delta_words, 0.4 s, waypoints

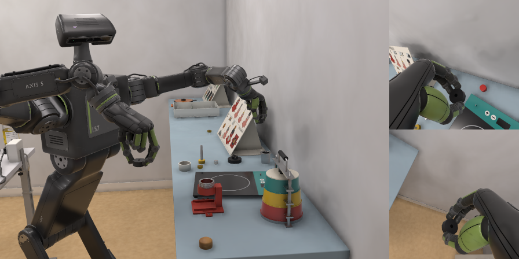R -138 313 922, 1 100 -1, 98 -1 -19, 21, tips 16 28 124, 25 63 126, 7 64 126, -11 43 56, -22 42 51. L 242 389 1586, 15 99 0, -57 8 -82, 20, tips 15 -30 124, 24 -66 125, 5 -65 125, -10 -42 56, -22 -42 51. Base. Camera 664, -1 26 97, 100 3 0

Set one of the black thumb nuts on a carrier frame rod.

R right 0 tipaway 0 close 15t502519494i498489497m499491497r501499500l500500500 L right 6 down 20 near 120 cw 5 close 15t502470487i498515495m500515493r500500500l501501501 B500500500
